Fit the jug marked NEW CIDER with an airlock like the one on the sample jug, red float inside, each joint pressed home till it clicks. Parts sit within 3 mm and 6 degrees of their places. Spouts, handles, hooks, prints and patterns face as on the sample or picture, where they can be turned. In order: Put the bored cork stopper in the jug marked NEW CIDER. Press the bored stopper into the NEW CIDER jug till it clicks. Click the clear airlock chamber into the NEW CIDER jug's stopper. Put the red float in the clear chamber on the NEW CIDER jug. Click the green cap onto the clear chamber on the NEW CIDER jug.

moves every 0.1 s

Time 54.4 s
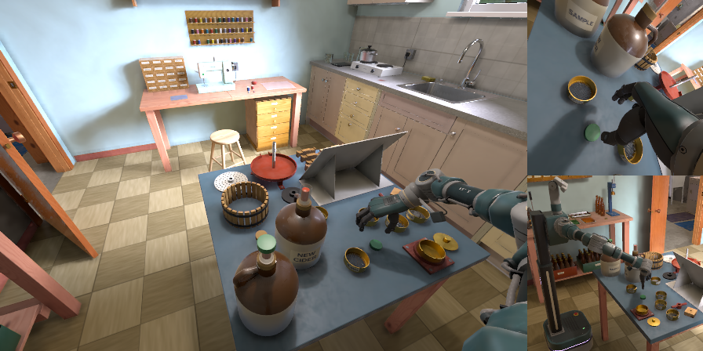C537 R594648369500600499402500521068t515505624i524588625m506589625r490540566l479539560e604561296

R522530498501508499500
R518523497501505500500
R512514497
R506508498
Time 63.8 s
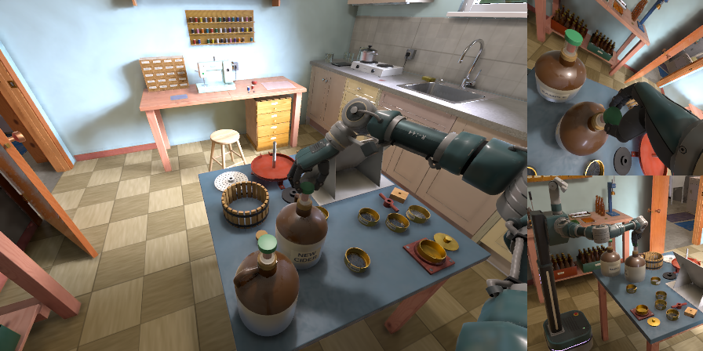C537 R531597365500600500400500492032t515521624i524567625m507570625r490543556l478541551e599548302

R500498499t503532490i498484495m499483494
R500500499t501511498i499494499m500494498
Rt500499500i500501500m500501500
Rt500499500
Rt500499500i500502500m500502500
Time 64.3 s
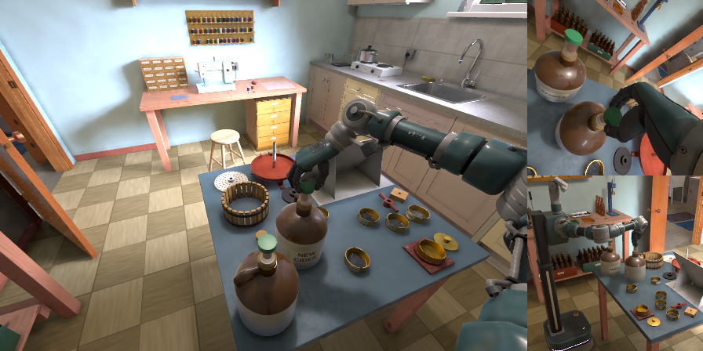C537 R531598366500600500400500492037t515519625i524570626m507572626r490543556l478541551e599548302

R500497499t500498500i499502500m500502500
R500492498t500495500i499505500m500505500r500499501l500499501e500495499
R500486498t500492499i499511499m500511499r500499502l501498503
R501478496t500489500i500517499m500515499r500498506l500498505
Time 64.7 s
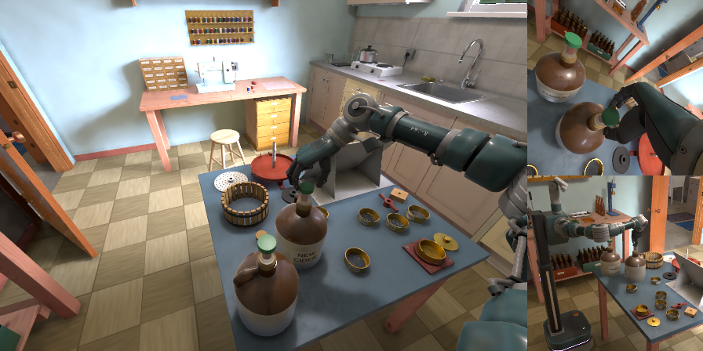C537 R531594365500600500400500492051t515513624i523578625m507580625r490542558l479540553e599547302

R504472493t500487500i500517500m500516500r500499504
R510471486t500485500i500516500m500515500r500497504l500500502
R516474480t500488500i500510500r500498503l500501503
R519481478r500499503
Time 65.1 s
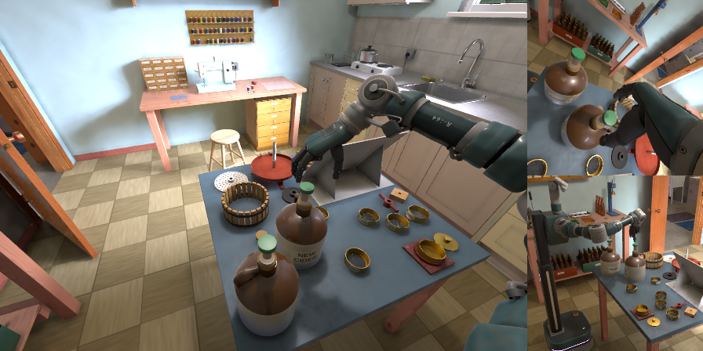C537 R536583360500600501400500493086t515497624i524597625m507597625r490539563l478540557e602546298

R518487481l501500502
R513494486r500501501l501500501
R507497491r500501501
R502499494r500501501l500500501
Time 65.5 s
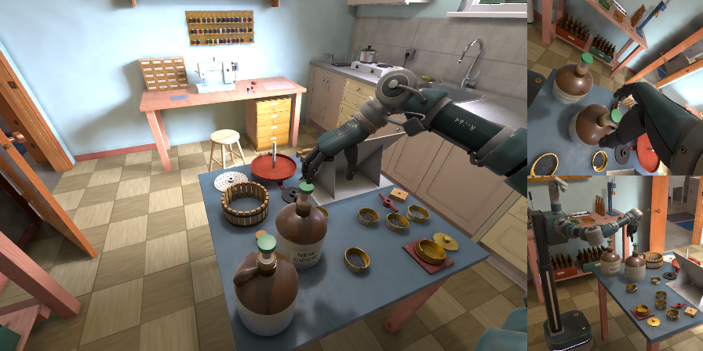C537 R541581356500600500400500493088t515495624i524598625m507598625r490540565l479540558e606548293

Rr500501501
Rr500500501l500499501
hold
hold
